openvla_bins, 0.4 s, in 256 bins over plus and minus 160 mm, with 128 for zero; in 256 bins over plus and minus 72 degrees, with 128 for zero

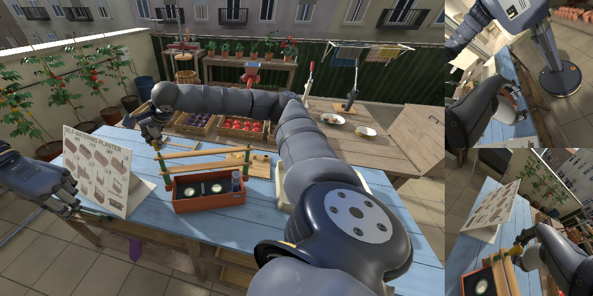R -229 -16 583, 0 73 68, -81 -40 43, 17, tips 15 31 124, 24 63 125, 6 64 125, -10 42 56, -22 42 51. L -376 145 394, 0 76 65, -98 -12 15, 31, tips 16 -24 125, 24 -70 126, 6 -70 125, -10 -40 66, -21 -39 59. Base. Head -46 40. Camera 681, 0 -76 -65

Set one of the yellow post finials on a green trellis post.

128 132 129 129 127 129 7 128 128 128 128 128 128 128 128 128 128 128 128 128 128 128 128 128 128 128 128 128 83 128 128 128 128 128 128 128 128 128 128 128 128 128 128 128 128 128 128 128 128
